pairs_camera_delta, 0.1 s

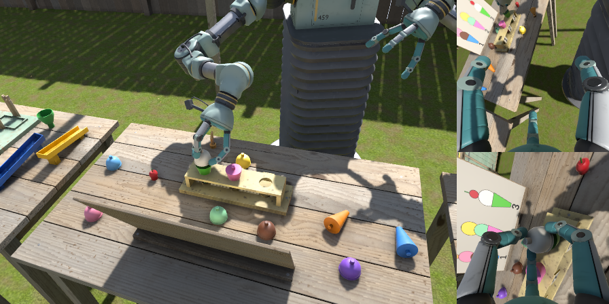R -75 10 916, -41 91 1, 45 20 87, 40, tips 0 -19 145, 29 14 146, -29 14 146. L 462 -281 964, -66 67 34, -31 -65 69, 142, tips 0 82 147, 71 -41 147, -71 -41 147. Base. Camera 732, -8 -75 -66

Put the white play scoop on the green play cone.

R: position x=+0 y=+8 z=+7 rotation rx=+0.1 ry=+0.0 rz=+0.0 grip=-15 thumb thumb_x=+0 thumb_y=+4 thumb_z=-1 index index_x=-12 index_y=-4 index_z=-4 middle middle_x=+11 middle_y=-4 middle_z=-4 | L: position x=+0 y=+0 z=+0 rotation rx=-0.1 ry=+0.0 rz=+0.0
